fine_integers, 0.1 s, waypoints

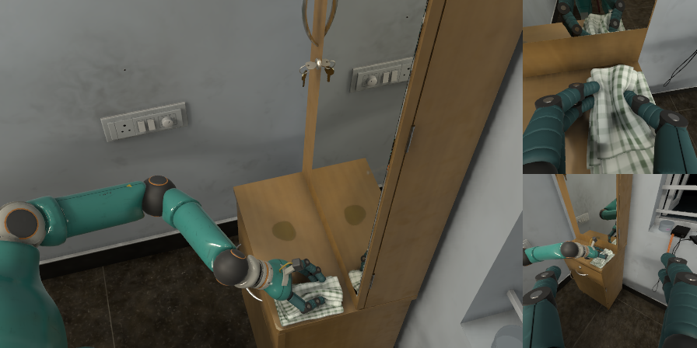R 425 -228 977, 78 53 -34, 56 -83 0, 126, tips 0 -75 146, 12 74 147, -12 74 147. L 721 31 692, 79 -11 -60, -19 -98 -7, 31, tips 0 25 145, 12 -21 146, -12 -25 146. Camera 427 -601 2019, 15 58 -80, 97 -26 0
42490,-22833,97725,-22231,-6813,-15642,12610,0,-7487,14559,1152,7361,14675,-1152,7361,14675,72091,3090,69187,27793,-3187,13889,3125,0,2508,14506,1152,-2119,14598,-1151,-2534,14584

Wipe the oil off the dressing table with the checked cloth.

42512,-22802,97733,-22238,-6813,-15640,12610,0,-7487,14559,1152,7360,14675,-1151,7360,14675,72016,7964,68976,27631,-3626,13742,275,0,908,14006,1152,-819,14298,-1151,-1734,14384
